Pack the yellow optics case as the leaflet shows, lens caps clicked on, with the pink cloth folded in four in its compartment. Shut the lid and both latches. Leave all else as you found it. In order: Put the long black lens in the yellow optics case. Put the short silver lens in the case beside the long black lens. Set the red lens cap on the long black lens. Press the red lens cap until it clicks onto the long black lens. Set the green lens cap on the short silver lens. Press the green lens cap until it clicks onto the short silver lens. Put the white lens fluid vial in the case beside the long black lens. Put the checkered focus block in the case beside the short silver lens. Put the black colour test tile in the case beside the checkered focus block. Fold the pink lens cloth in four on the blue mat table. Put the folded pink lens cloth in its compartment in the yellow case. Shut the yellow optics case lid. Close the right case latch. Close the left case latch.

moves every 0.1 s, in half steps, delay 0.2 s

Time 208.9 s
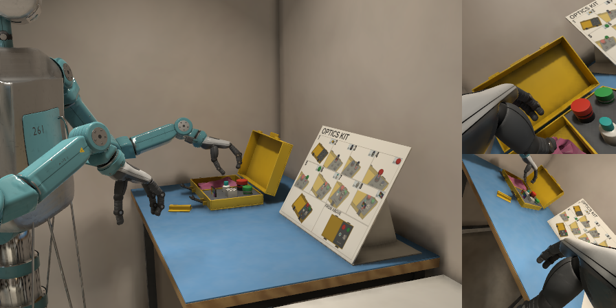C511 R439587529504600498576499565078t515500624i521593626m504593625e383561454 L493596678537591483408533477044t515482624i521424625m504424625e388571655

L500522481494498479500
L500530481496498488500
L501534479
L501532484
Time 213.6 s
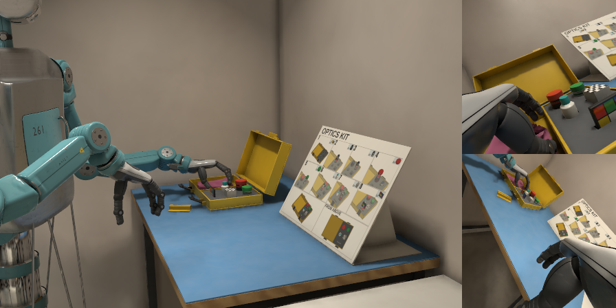C511 R439587529504600498576499565078t515500624i521593626m504593625e383561454 L485609669555580477417549474047t514486624i521424625m504424625e374579644

L513432519t501496500
L512448515
L506476506
hold
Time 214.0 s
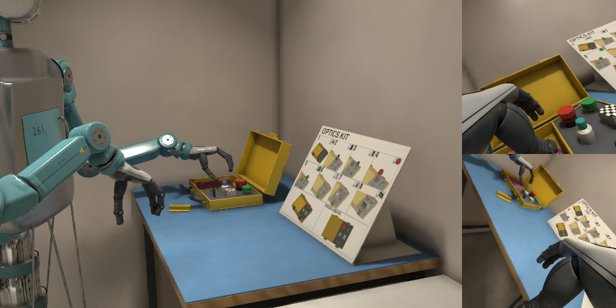C511 R439587529504600498576499565078t515500624i521593626m504593625e383561454 L487596672555580477417550474046t515484624i521424625m504424625e376578647

hold
L506486502500498500500
L516468503501498503500
L535450503506492506500
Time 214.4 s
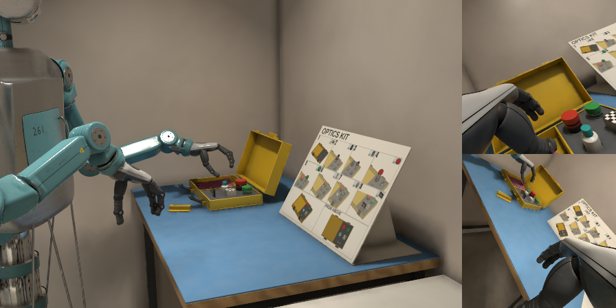C511 R439587529504600498576499565078t515500624i521593626m504593625e383561454 L488594672555580477417549474045t515483624i521424625m504424625e377577648

L553436505511486510500e568486487
L567428508513482513500
L573430510515480513500
L576434513516478514500
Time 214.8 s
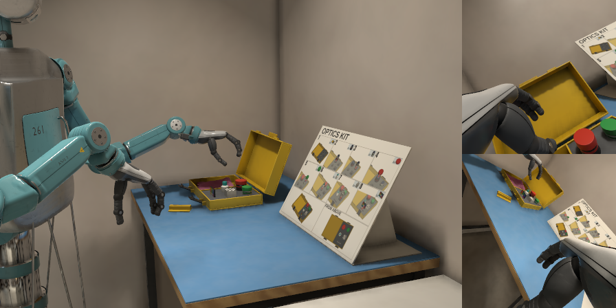C511 R439587529504600498576499565078t515500624i521593626m504593625e383561454 L496583673552584485416546471045t515483624i521424625m504424625e385575648

L578436513516478514500
L582440513516480514500
L585446511515480513500
L589458513515480513500
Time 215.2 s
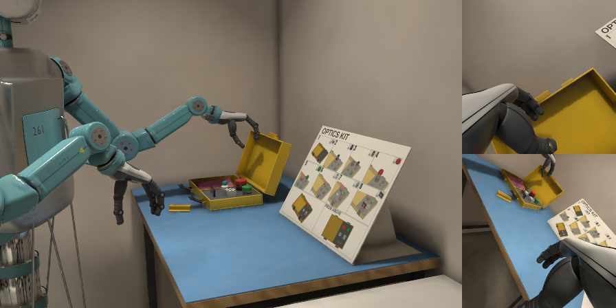C511 R439587529504600498576499565078t515500624i521593626m504593625e383561454 L513569677544590502417541462045t515483624i521424625m504424625e406566645

L585474511515482511500
L561498508510488508500
L532518504505496504500
L512520502
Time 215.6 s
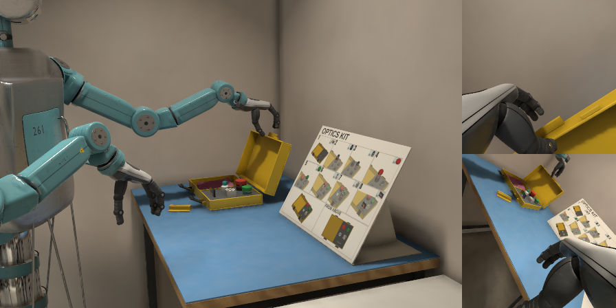C511 R439587529504600498576499565078t515500624i521593626m504593625e383561454 L530561680534593517419537455045t515483624i521424625m504424625e425547642

hold
L503506499t501499500
hold
L500506500
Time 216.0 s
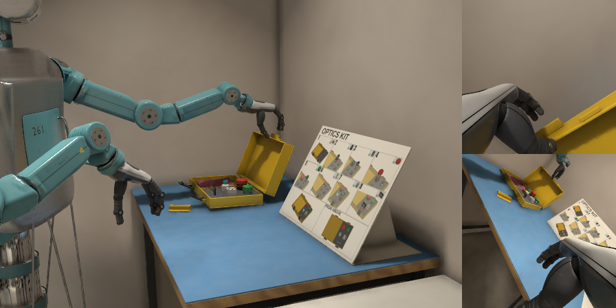C511 R439587529504600498576499565078t515500624i521593626m504593625e383561454 L533563681532593518419537455045t515483624i521424625m504424625e429541642

L496518501
L488528498
L471518492501498498500
L450496485
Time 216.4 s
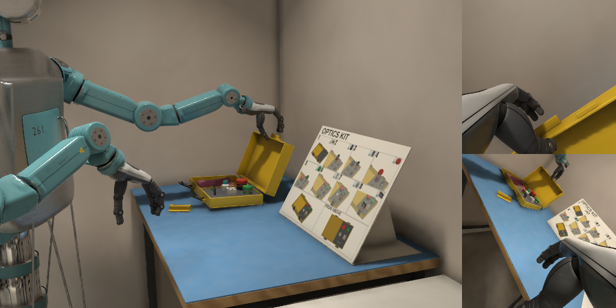C511 R439587529504600498576499565078t515500624i521593626m504593625e383561454 L532566680532593518419537455044t515483624i521424625m504424625e428542642

L429480480
L413472475
L408474473
L404484472m500502500
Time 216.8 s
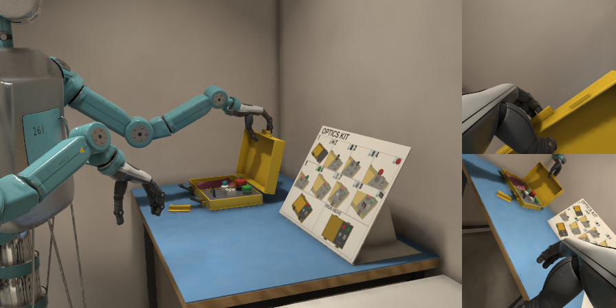C511 R439587529504600498576499565078t515500624i521593626m504593625e383561454 L520564677533592519420538454045t515482624i521424625m504422625e420555641

L404496472
L403506474503500499500
L411518477508500490500
L420530482510500482500e395556492
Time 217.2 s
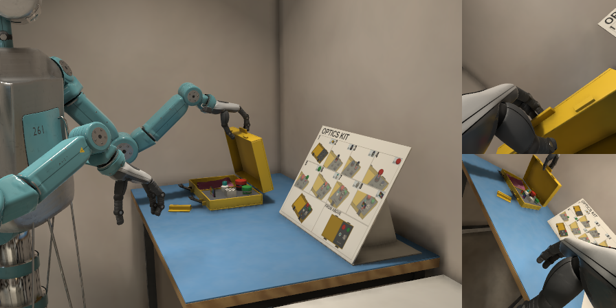C511 R439587529504600498576499565078t515500624i521593626m504593625e383561454 L499562671534592519420539454044t515482624i521424625m504424625e408567639

L427546486510500482500e382546501
L430562487509500486500m500499500e377534507
L437580485505500491500e381522509
L446594486501500496500e391510510
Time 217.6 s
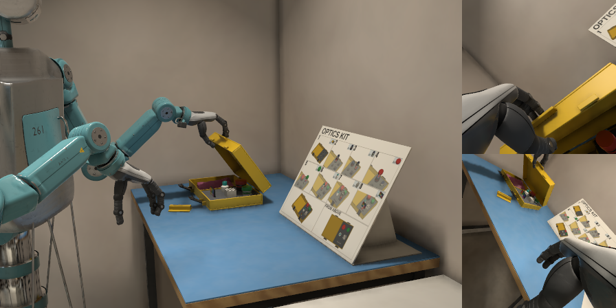C511 R439587528504600498576498565078t515500624i521593626m504593625e383561454 L482568667545585526426552458043t515482624i521424625m504426624e386579637

L460600489500500500500m500493504e410502504
L473600493500500500500m500490505e432498502
L489584496m500485506e456498498
L498564499498502499500m500481507e478498501
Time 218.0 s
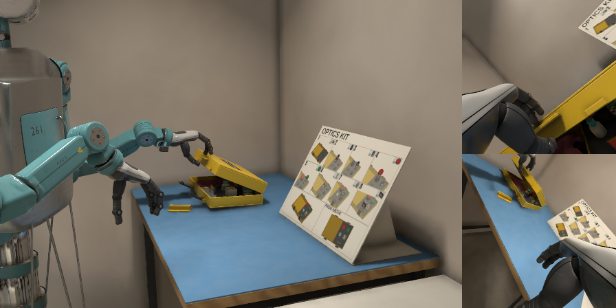C511 R439587528504600498576498565078t515500624i521593626m504593625e383561454 L469584664550582529429558460037t515482624i521424625m504437619e361582638

L500538500m500492503e489496507
L496520499500500500500m500501500e492496510
L496518499t500503500e495498503
L500520500e497500497
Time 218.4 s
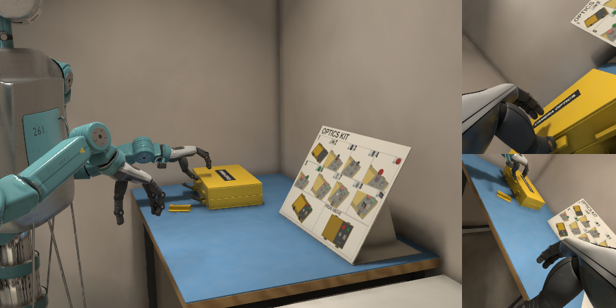C511 R439587528504600498576498565078t515500624i521593626m504593625e384561454 L468594663551581528429558460043t515479624i521424625m504419626e354581638

L500522500t499508501e496500499
L501522503502500501500t499510502m500501500e497498503
L501524503t500513502e498498506
L501526503t500515503e498500506
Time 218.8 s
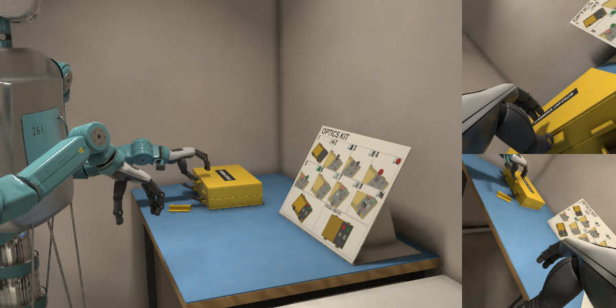C511 R439587528504600498576498565078t515500624i521593626m504593625e383561454 L467595662551581529430559460036t515474623i521424625m504423625e353581639

L503528503t499518503e500502500
L503530503t499521503e501502492
L503534505499498502500t500524503e499502489
L503536505t500527502e500504487
